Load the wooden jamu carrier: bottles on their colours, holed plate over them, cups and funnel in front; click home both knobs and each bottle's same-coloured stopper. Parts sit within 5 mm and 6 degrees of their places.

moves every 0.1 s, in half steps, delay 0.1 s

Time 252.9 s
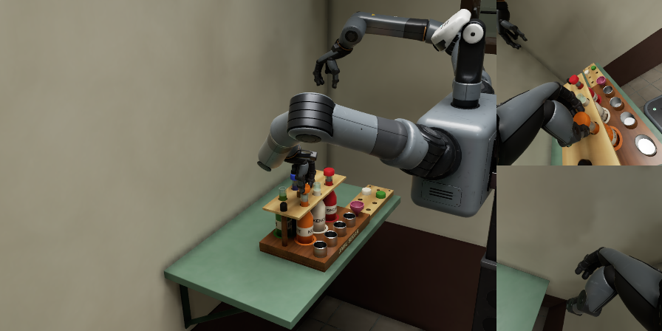C525 R567642729500600499435501576050t516513624i527580625m506580624r487540566e669600689 L535686614501600501453501412025t517473623i525432624m506432624r486458556e530598517

L500508500
L500516500e494512501
L500518500e492516501
L500518500e493516499
L500518500e493516503
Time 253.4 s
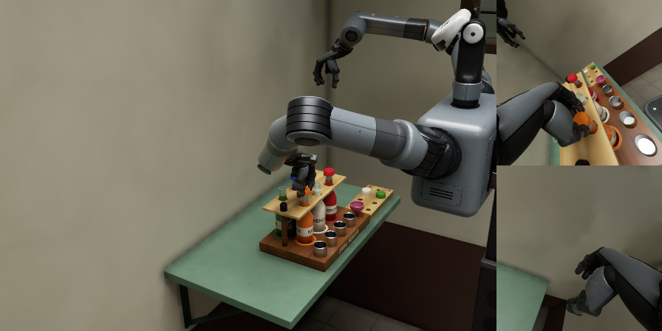C525 R567641729500600499435501576050t516513624i527580625m506580624r487540566e669600689 L536689614501600501453501412025t517473623i525432624m506432624r486458556e529600517

L499524498e492518501
L499530498e492520501
L499534498t507452473e492520501
L497534497497500499500e492518501
L497534497
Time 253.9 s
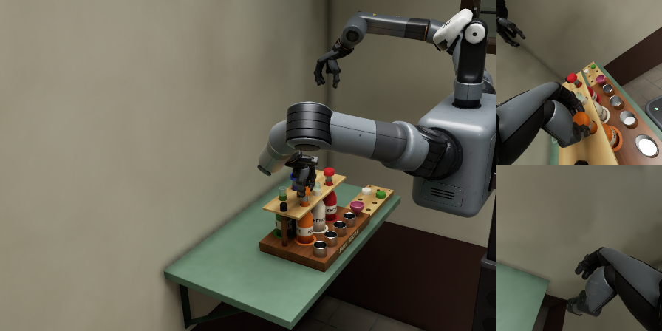C525 R568641729500600499435500576050t516513624i527580625m506580624r487540566e669600689 L536690615500600502453502412025t518474623i525434624m506433623r486458556e528602517

L497534497
hold
L494504502500500500500
hold
R494502502 L495506504
hold
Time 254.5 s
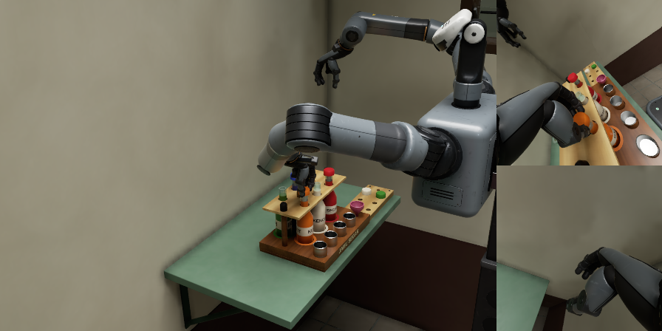C525 R568642729500600499435501576050t516513624i527580625m506580624r487540566e669600689 L535689615500600503454502412025t518474623i525434624m506433623r486458556e528603516

hold
hold
L498504501
L497502499
Lt503464485i499516495m500518494
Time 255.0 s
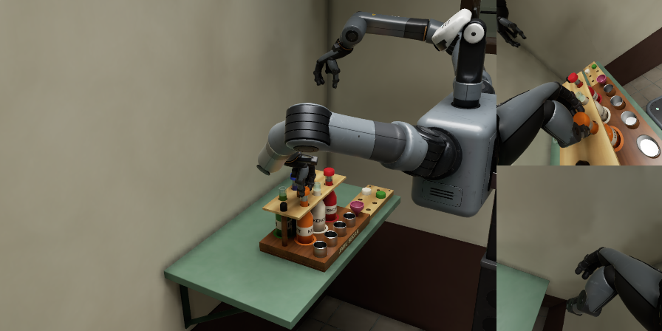C525 R568641729500600499435501576050t516513624i527580625m506580624r487540566e669600689 L536689615500600502453502412025t518474623i525434624m506433623r486458556e528603516

Lt500487497i500505499m500505498
Lt500499500i500501500m500501500
L498500501t500499500i500501500
hold
L498496501t500493499i500499500m500500501r500502510
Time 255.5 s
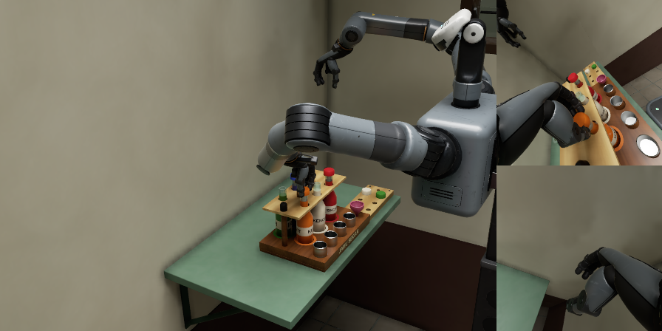C525 R567641729500600499435501576050t516513624i527580625m506580624r487540566e669600689 L535689615500600502453502412029t517477624i525433624m506431624r486458556e528603516

L500494500r500502508
L500492500
L500492500m500502499
hold
L500496500r500500499
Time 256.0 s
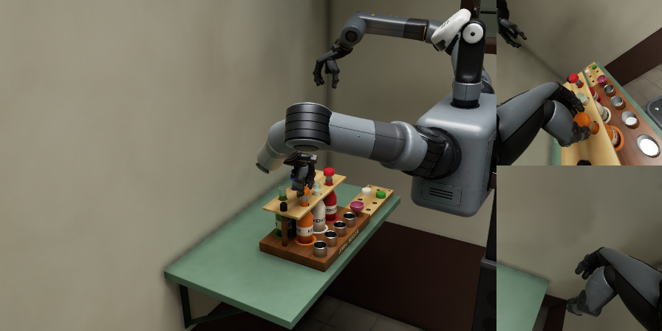C525 R567642729500600499435501576050t516513624i527580625m506580624r487540566e669600689 L535688615500600502453502412029t518475624i526430624m506429626r487460564e528602516

hold
hold
hold
L500502496t500497500m500502499
L499506494t500499500i500501500m500501500
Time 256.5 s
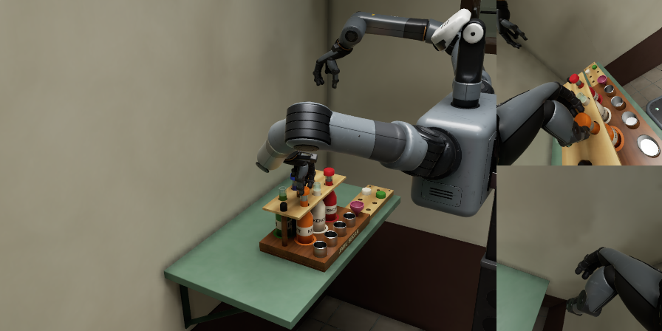C525 R567642729500600499435501576050t516513624i527580625m506580624r487540566e669600689 L535688615500600502453502412028t518475624i526430624m506429625r487460563e528602516

Lt500501500i500499500m500499500
Lt500501500i500498500m500498500
Lt500501500
hold
hold
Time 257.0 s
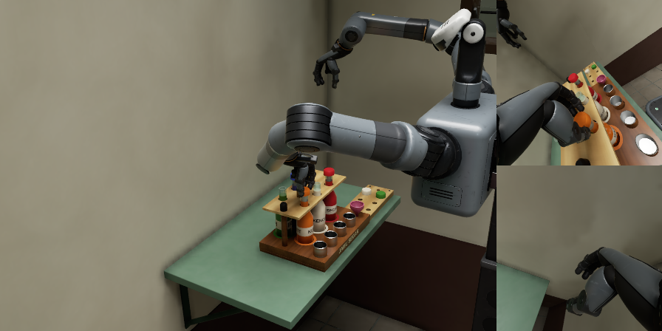C525 R567642729500600499435501576050t516513624i527580625m506580624r487540566e669600689 L535688614500600502453502412032t518477624i526428624m506428625r487460563e529603515

hold
Lt499496500i500499500m500503500r500500503
Lt499494500m500509500
Lm500510500
Lt502480494i499509498m500508496r500500499
Lt504462483i498519495m500516491r500500497
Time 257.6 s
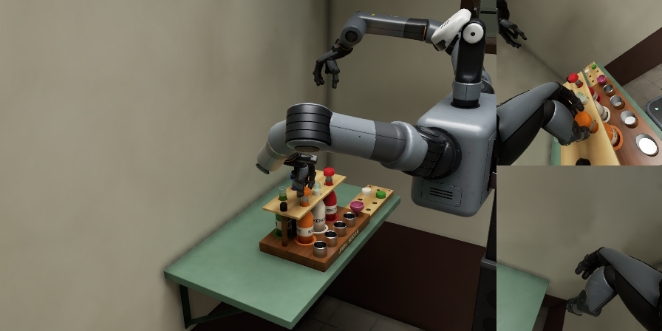C525 R567642729500600499435501576050t516513624i527580625m506580624r487540566e669600689 L535688614500600502453502412029t517475624i526427624m506431626r487460566e529602515

Lt504464484i499517496m500515492
Lt504466486m500516493r500500497
Lt505465484i498519495m500518492r500500497
Lt505464483i498520494
Lt506463482m500519491r500500497
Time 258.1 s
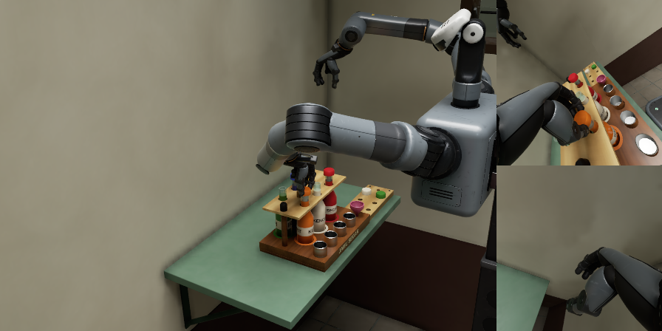C525 R567642729500600499435501576050t516513624i527580625m506580624r487540566e669600689 L535689614500600502453502412025t517471623i526428624m506430624r487460561e528603515

Lt506462482i498521494
Lt506461481i498522494m500520491r500499497
L500500500t506460480i498522493
L500502500t506459479i498523493m500521490r500499498
L502506499r500499499
L501510497t507458478i498524493m500522490r500499499
L499516498t508454473i498527491m500524488r500499499
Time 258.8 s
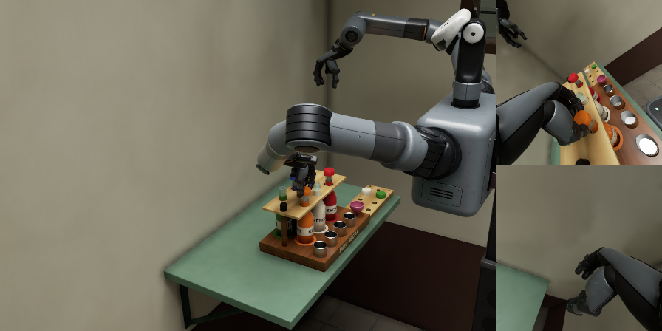C525 R567641729500600499435501576050t516513624i527580625m506580624r487540566e669600689 L535689614500600502453502412025t516471623i526428624m506431624r487458557e528603515

L499522498t508453473m500525488
L499528498
L499532498m500524488
L499534498
L499536498
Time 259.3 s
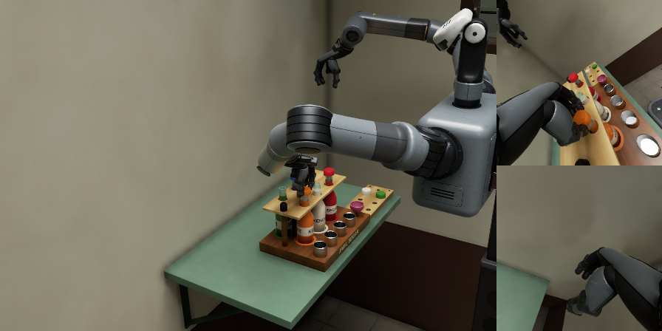C525 R568641729500600499435500576050t516513624i527580625m506580624r487540566e669600689 L535689614500600504454503411024t515471623i526428624m506431623r486457556e528603515

hold
hold
L502518495m500521491
L503510497
L501504497
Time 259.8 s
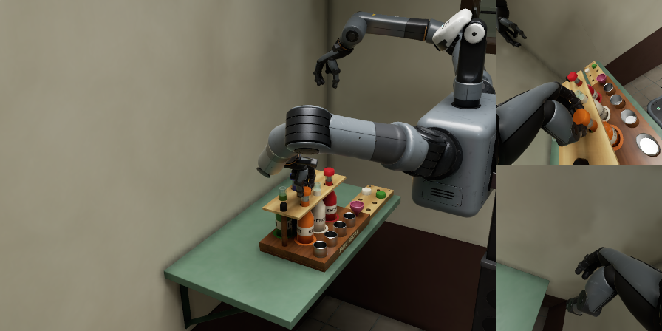C525 R568641729500600499435501576050t516513624i527580625m506580624r487540566e669600689 L535690614500600503454503411024t514471623i526428624m506432622r486457556e528604515

L501500497
L501498497
hold
hold
hold
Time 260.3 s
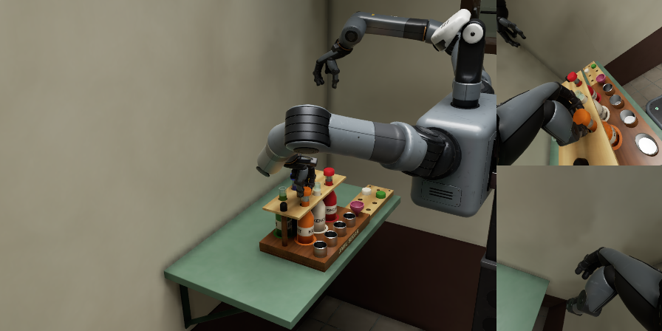C525 R567642729500600499435501576050t516513624i527580625m506580624r487540566e669600689 L535690614500600502453502412024t514471623i526428624m506432622r486457556e528603515

Lt509455475i498525492m500521492
L500500500t508461481i498522494m500517494r500499499
Lt507467485i499518495m500514495
Lt506474490i499514497m500511497r500499498
Lt504481494i499511498m500508498r500499498
L500496500t503489497i499507499m500504499
L500494500t502494499i500504499m500501500
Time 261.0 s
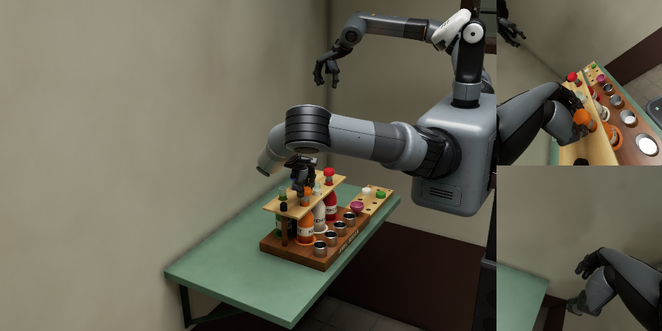C525 R567642729500600499435501576050t516513624i527580625m506580624r487540566e669600689 L535690614500600502453502412025t515472623i526428625m506432623r486456555e528603515

L500492500t501496499i500503499r500500501
L502490499t500496499m500499500r500501502
L502492499t500497499i500502500r500501503
Lt500498499r500501503
Li500502500r500501503
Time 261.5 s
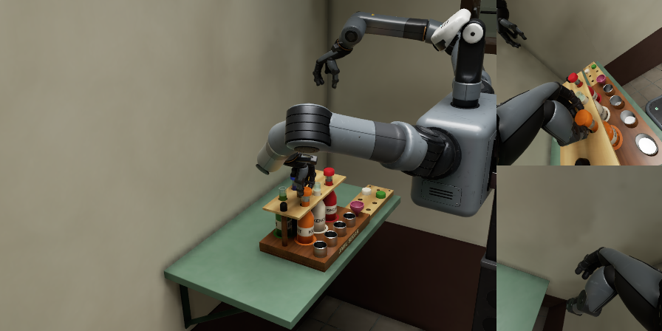C525 R567642729500600499435501576050t516513624i527580625m506580624r487540566e669600689 L535689614500600502453502412028t515473623i526426625m506431624r486458557e528603515

Lr500501503
Lt500498500r500501503
hold
Lt500499500i500501500
Lt500499500r500500499
Lt500500499i500499500m500499500
Lt500501500i500498500m500498500
Lt500502500m500497500
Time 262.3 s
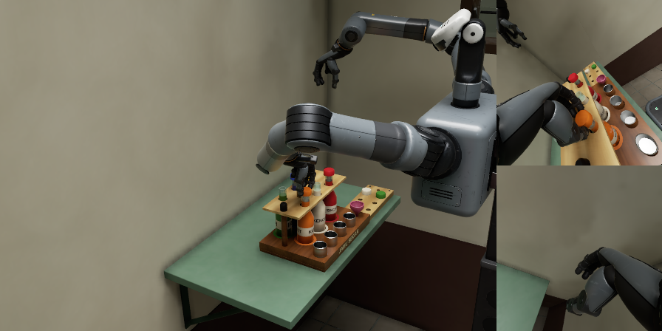C525 R567642729500600499435501576050t516513624i527580625m506580624r487540566e669600689 L535688614500600502453502412029t515474623i526426625m506430623r487459560e528603515

Lt500503500i500497500m500497500
Lt501508500i500495500m500495500r500500501
Lt502509500i500497500m500496501r500501504
Lt502506501i500499500m500496501r500501505
Li500501500r500501505
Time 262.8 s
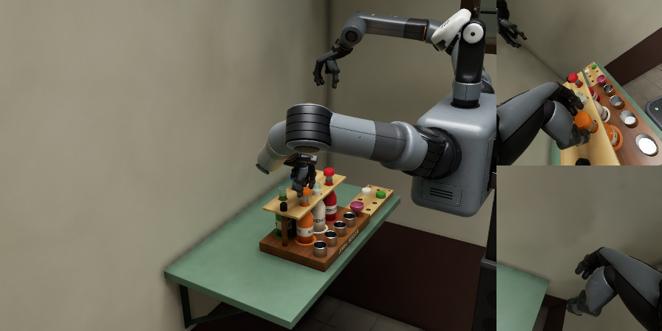C525 R567642729500600499435501576050t516513624i527580625m506580624r487540566e669600689 L535688614500600502453502412043t516483623i526421625m506424624r487459562e528603515

Lr500500503
Lr500500502
hold
hold
R503510497t501503500i500499500m500499500 L500488500
R508522492500502500500t501507500i500497500m500497500r500500499 L497474497
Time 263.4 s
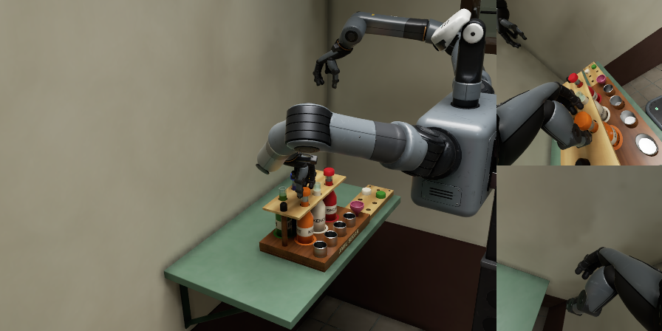C525 R567642729500600499435501576050t516513624i527580625m506580624r487540566e669600689 L535688614500600502453502412045t517484624i526422625m506423624r487460566e528603515

R515540485500504500500t501503500i500499500m500499500r500500501 L485458489500494500500
R521558478500508500500t500499500 L468450477499488498500e518496460
R526576469500510500500r500500501 L445454458499482498500e522504445
R531588465500512500500t500498500 L424464443498476501500e526512439
R532592462500514500500 L412476437498472501500e527516441
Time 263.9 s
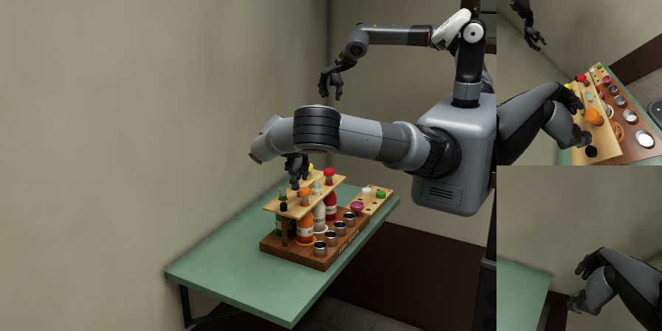C525 R572654725500600499439501580046t517516624i526579625m506579624r487540567e674602689 L528678609501600502461502408045t517484624i526422625m506423624r487460566e532601507

R532594462500514500500 L410486436497470499500
R533594464500514500500 L410492436497470499500
R533596464500514500500 L410498436498468501500
R533594464500514500500 L410500436498468501500
R533594464500514500500 L410502436498470501500
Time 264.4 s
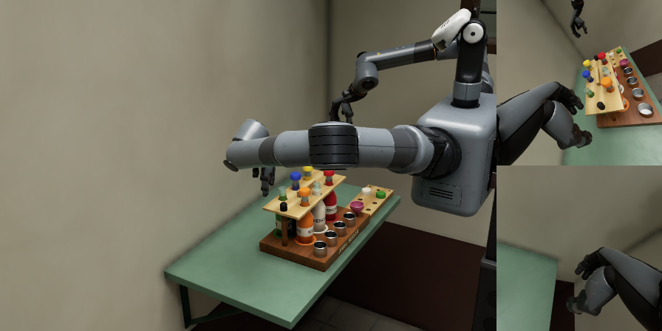C525 R580680715500600499450500587047t517515624i526579625m506579624r487540567e679606689 L504674592500600501487501401045t517484624i526422625m506423624r487460566e539605494

R532592462500510500500 L412504437498472501500
R534592462500506500500e483510507 L417504442498474501500
R535594461 L429502452500480500500
R534590462 L444502461500486500500
R535588461 L462500473498490501500
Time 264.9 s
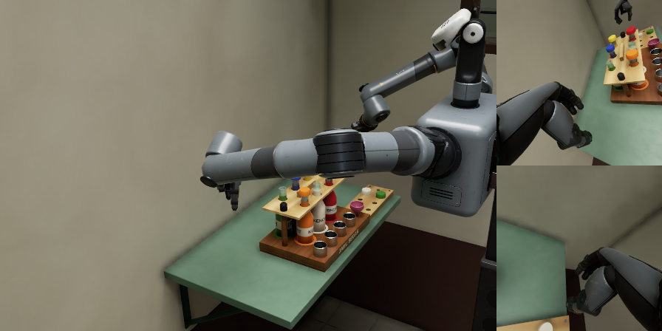C525 R589705704500600499457500590047t517515624i526579625m506579624r487540567e676609691 L482675577501600501512500401045t517484624i526422625m506423624r487460566e541608491

R534580462 L478500485
R531566465 L491500495
R528548469 L497500499
R520528476
R514514483
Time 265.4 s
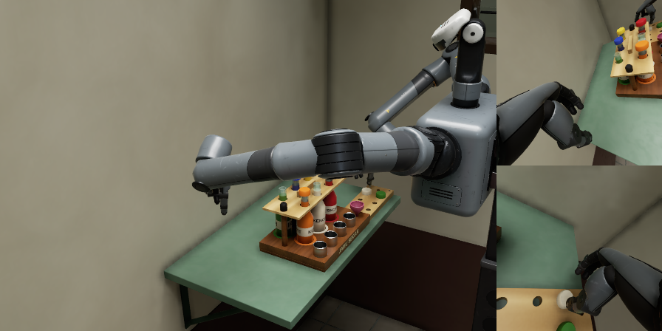C525 R598724695500600499457501590047t517515624i526579625m506579624r487540567e672616694 L476675573501600500516500401045t517484624i526422625m506423624r487460566e540608491

R508508492
hold
R500502500
hold
hold
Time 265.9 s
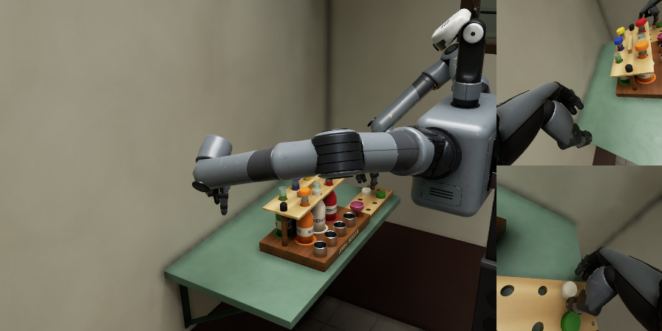C525 R600726693500600499457501590047t517515624i526579625m506579624r487540567e671617694 L476675573500600500516500401045t517484624i526422625m506423624r487460566e540608491

R500500500
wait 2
R499506498t500501500i500499500m500499500
R498514496
R499524498
R497530499
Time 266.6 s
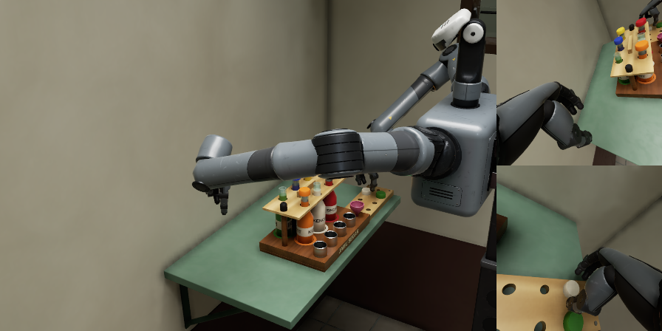C525 R600729692500600499457501590046t517515624i526578625m506578624r487540567e670618694 L476675573500600500516500401045t517484624i526422625m506423624r487460566e540608491

R498526501
R500516500
hold
hold
R500500500
